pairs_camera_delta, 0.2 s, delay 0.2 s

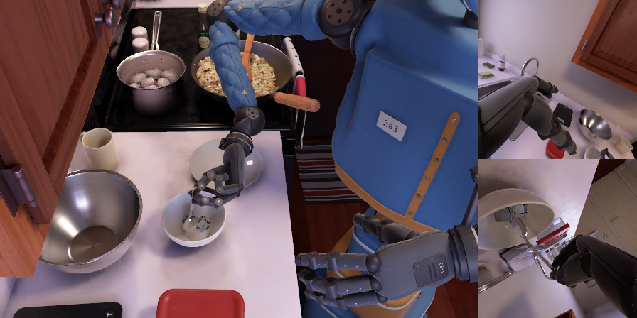R -86 76 964, -80 35 -48, 49 85 -19, 0, tips 17 40 123, 24 54 124, 6 52 124, -14 43 56. L 126 110 599, -64 -8 76, 71 -43 55, 96, tips 17 13 122, 29 -106 124, 6 -107 125, -18 -107 121. Camera 909, 0 -70 -71

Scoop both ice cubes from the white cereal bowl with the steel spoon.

R: position x=+6 y=+8 z=-4 rotation rx=+5.0 ry=-0.9 rz=+1.6 thumb thumb_x=+3 thumb_y=+22 thumb_z=-9 index index_x=-1 index_y=-17 index_z=-8 middle middle_x=+0 middle_y=-6 middle_z=-3 ring ring_x=+0 ring_y=+0 ring_z=+0 | L: position x=+0 y=+0 z=+0
